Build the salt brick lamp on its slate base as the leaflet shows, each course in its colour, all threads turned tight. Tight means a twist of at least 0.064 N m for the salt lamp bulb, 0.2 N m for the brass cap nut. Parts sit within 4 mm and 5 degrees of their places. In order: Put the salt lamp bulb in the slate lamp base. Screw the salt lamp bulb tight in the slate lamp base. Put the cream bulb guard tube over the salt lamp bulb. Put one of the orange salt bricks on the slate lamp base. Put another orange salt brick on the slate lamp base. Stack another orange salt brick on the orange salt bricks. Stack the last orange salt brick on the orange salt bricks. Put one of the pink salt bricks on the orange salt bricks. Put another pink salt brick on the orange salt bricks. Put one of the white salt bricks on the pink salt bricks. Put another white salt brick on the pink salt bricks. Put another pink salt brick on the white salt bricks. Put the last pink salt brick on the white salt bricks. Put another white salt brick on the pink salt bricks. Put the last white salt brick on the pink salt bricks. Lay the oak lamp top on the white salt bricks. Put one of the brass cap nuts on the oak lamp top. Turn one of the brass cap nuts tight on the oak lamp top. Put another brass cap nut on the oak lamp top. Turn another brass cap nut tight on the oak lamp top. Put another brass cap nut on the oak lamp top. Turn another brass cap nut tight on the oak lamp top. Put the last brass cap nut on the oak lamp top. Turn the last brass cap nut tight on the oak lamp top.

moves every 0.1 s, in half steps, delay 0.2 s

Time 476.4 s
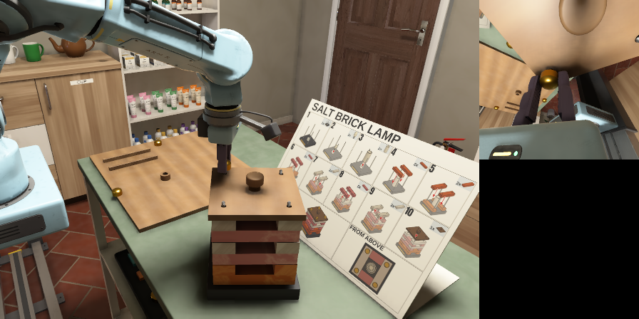C527 R495587402500600500481500402025e431507358

R500508500
R500508500
R500508500
R498510500
R500508500
R500508500
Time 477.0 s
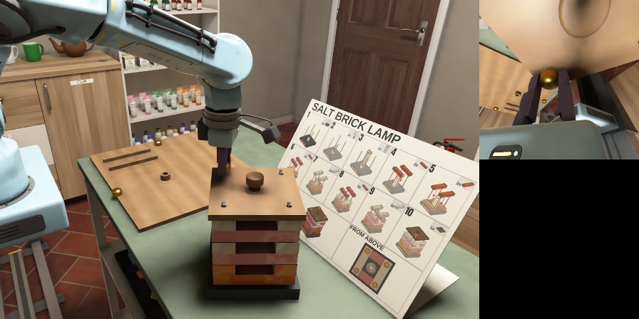C527 R495588402500600500481500402025e432508358

R500500500
hold
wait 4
R498502500500512500500
R496504501498532500500
R492504503498564502500e496458541
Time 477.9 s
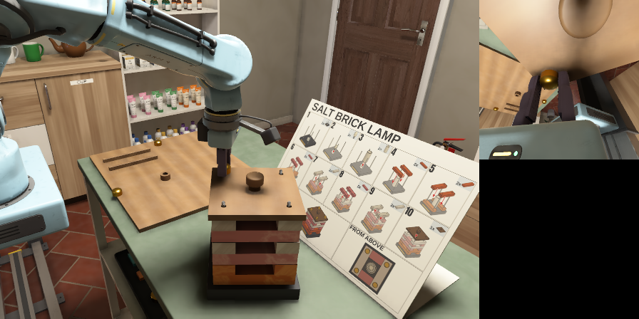C527 R495589402500600500481500402025e432508358

R491506505500592502500e489426580
R491504505498602500500e489424596
R493502507498604500500e493448578
R495502509498604500500e497470553
R495502509498602500500e499480538
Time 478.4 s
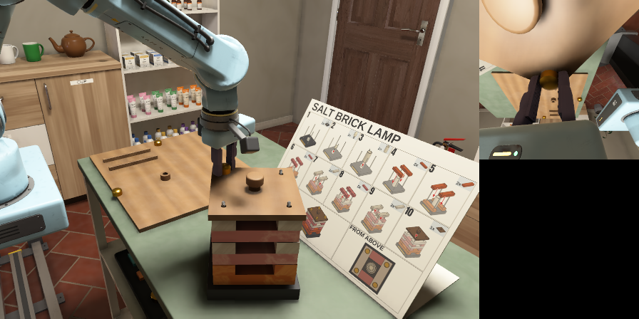C527 R493589403500600501426500433025e430496372

R497502510498604500500e501484536
R501502510498606500500e503486538
R503502510498608500500e506488540
R505502507498606500500
R507502507498610500500
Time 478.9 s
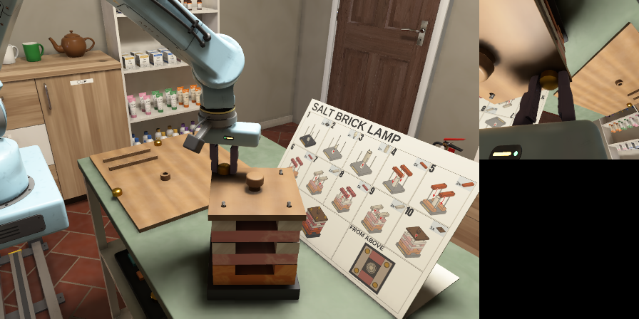C527 R493589406500600501403500526025e429490384

R509500505500610500500
R510500503500612500500
R512500500498614500500
R512500498498614500500e508500531
R511500494500612500500
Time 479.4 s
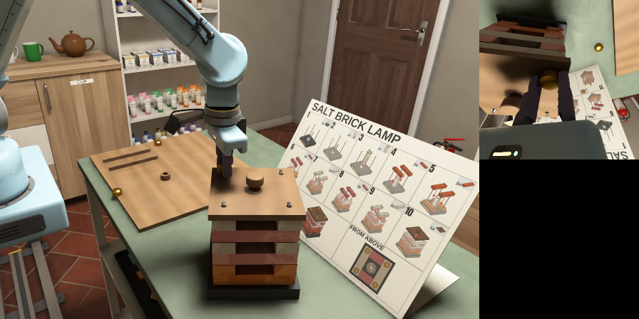C527 R495589408500600500474500596025e431487395

R511500492500614500500
R509500491498612500500
R508500489498612500500
R506498487500612500500
R504496485500612500500
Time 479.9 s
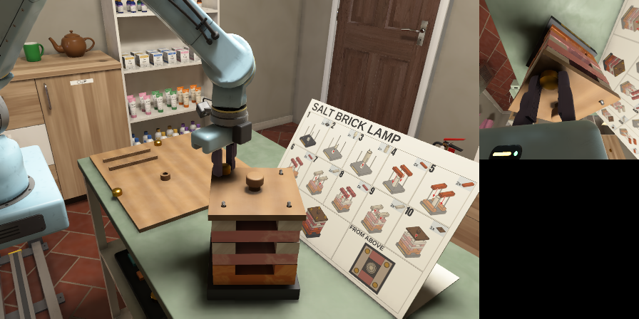C527 R498589408500600500573500568025e433487404

R500496486498612500500e502498526
R498494486498612500500
R496492486500612500500
R494492487500612500500
R492490489500614502500
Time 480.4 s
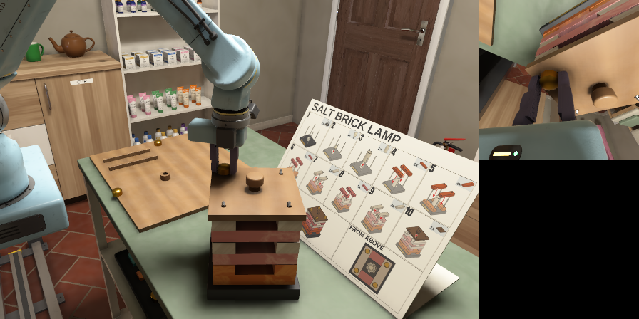C527 R498589404500600500595500468025e434487412

R493490491500594500500
R495490495500550500500
R499490496500514500500
hold
hold
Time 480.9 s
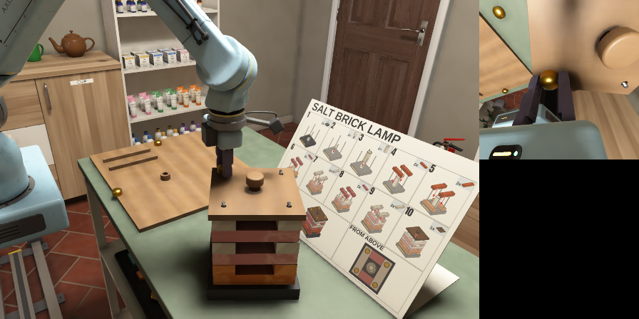C527 R497589403500600500537500407025e434487420

R503494495500488500510
R505498493500470500509e499500478
R510498497502436500500
R511500507502402500500
R510500515500388500500
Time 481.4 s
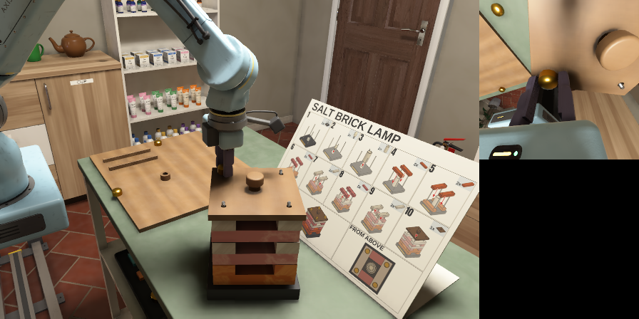C527 R497589402500600499545500411032e434487419

R508502515500386500500
R504502514500388500500
R502500514500386500500
R498498516500386500500e497498464
R494500515500388500500
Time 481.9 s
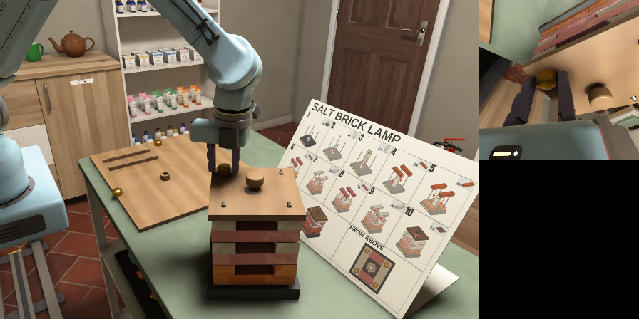C527 R499589405500600500600500491034e435488411

R490500512500388500500
R488500512500388500500
R487500510500386500500
R487500506500388502500
R484500502500388502500e492502461
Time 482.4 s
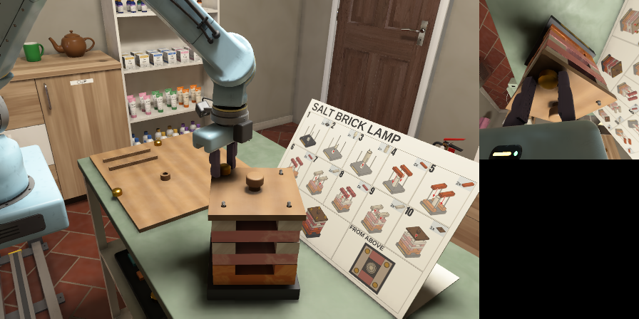C527 R498589408500600500554500584034e433487402

R484500498502386500500
R485500494502390500500
R487502492500390500500
R488502490500390500500
R490500487500392502500
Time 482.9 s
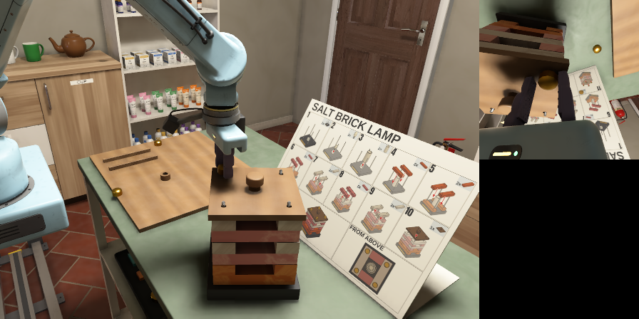C527 R493589409500600500452500587034e430487392

R494500487500394502500e496514456
R498500486502396500500
R500500486502398500500
R502500488500398500500
R506502487500398500500e503522461
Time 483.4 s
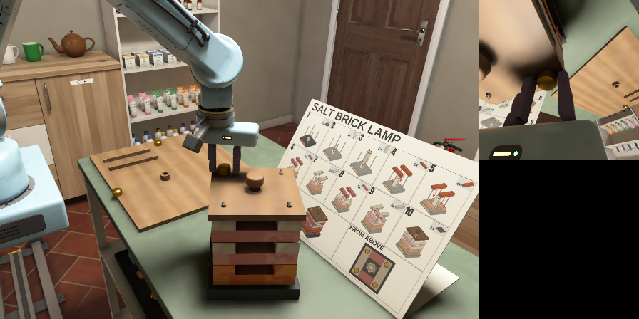C527 R491589405500600500400500503034e429490381

R508502487500400502500e505530451
R511500490502400502500e507548434
R511500494502398502500e511568418
R513500494500406500500e515578419
R510500497500442500500e509552450
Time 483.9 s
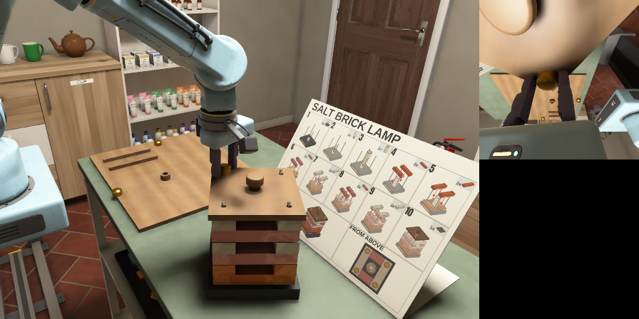C527 R493589402500600500440500420034e430498369

R502502500500480500500
hold
R500500500
R500500500500502500466
R501500504500514500500
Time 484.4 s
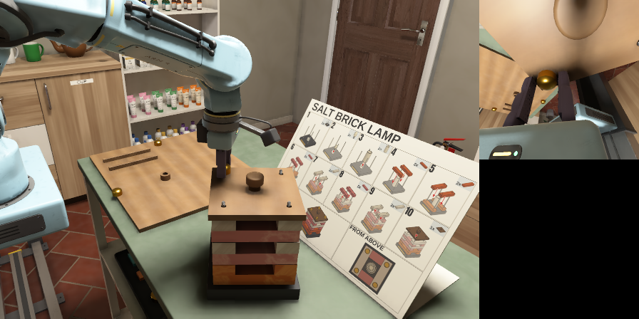C527 R495589401500600500482500402034e431508358

R499500506500530500500
R494500503500564500500e493458539
R491500505500594500500e489424578
R493500507498606500500e487422597
R493500507498606500500e491444578
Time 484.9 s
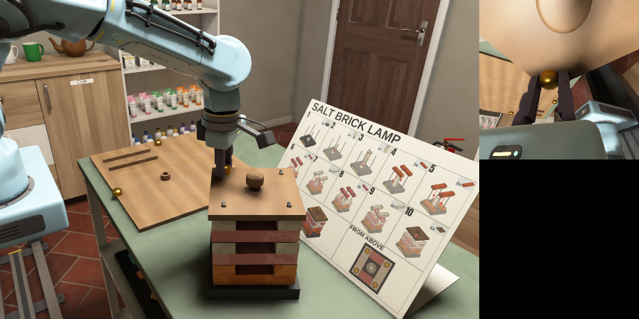C527 R494589402500600501458500409025e431505361

R495500507498604498500
R497500508498602500500
R499500508498604500500
R501500510498606500500
R503500508498606500500
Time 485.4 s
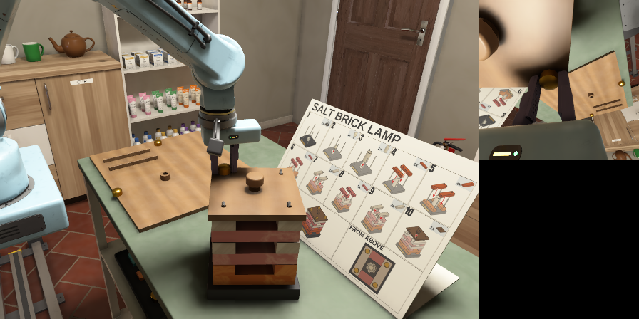C527 R492589405500600501401500486025e429491379

R505500507498608500500e505492534
R507500507498608500500
R509500505498610500500
R510498503498612500500
R512498500498614500500
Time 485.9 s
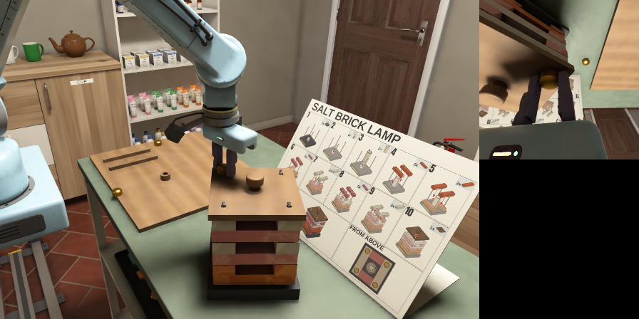C527 R494589408500600500436500577025e430488390

R512498496498614500500
R511498494498614500500e506498529
R511498492498614500500
R511498490498614500500
R508498489498612500500
